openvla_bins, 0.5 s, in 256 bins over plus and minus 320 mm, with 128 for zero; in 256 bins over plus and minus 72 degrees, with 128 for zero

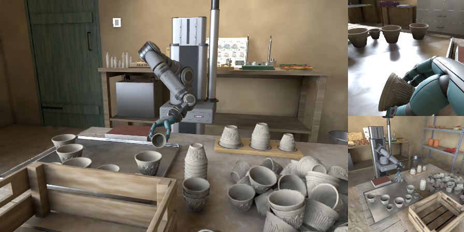R -59 92 954, -9 86 -50, -99 -4 11, 39, tips 13 12 105, 17 65 106, 3 62 106. Base. Camera 379, 0 -97 -25

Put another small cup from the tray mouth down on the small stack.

171 111 123 165 77 126 77 128 128 128 128 128 128 128 128 128 128 128 128
